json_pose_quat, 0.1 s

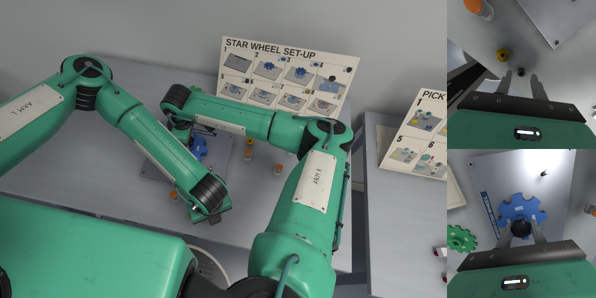R 513 2 74, 1 -1 -100, -100 -4 -1, 40. L 303 -126 41, 1 0 -100, 58 -81 0, 42. Base. Camera 116 -201 825, 46 10 -88, 22 -98 1
{"right": {"position": [0.513, 0.002, 0.074], "rotation": [0.000, 0.722, -0.692, 0.006], "gripper": 0.040}, "left": {"position": [0.303, -0.126, 0.041], "rotation": [0.001, -0.953, -0.304, -0.005], "gripper": 0.042}, "base": [0.000, 0.000, 0.000]}

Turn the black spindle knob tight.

{"right": {"position": [0.512, 0.001, 0.074], "rotation": [-0.001, 0.526, -0.851, 0.003], "gripper": 0.031}, "left": {"position": [0.303, -0.127, 0.041]}}
